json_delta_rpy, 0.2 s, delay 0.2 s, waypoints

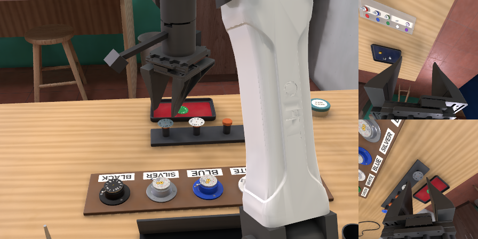R 413 -217 868, 1 0 -100, 70 72 0, 38. L 395 296 913, 3 0 -100, -4 100 0, 75. Camera -127 -162 1194, 83 -12 -54, -15 -99 -1

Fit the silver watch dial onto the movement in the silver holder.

{"right": {"position": {"x": 0.0, "y": 0.0, "z": -10.0}, "rotation": {"roll": 0.1, "pitch": 0.0, "yaw": -0.4}}, "left": {"position": {"x": 0.0, "y": -0.1, "z": 0.0}}}
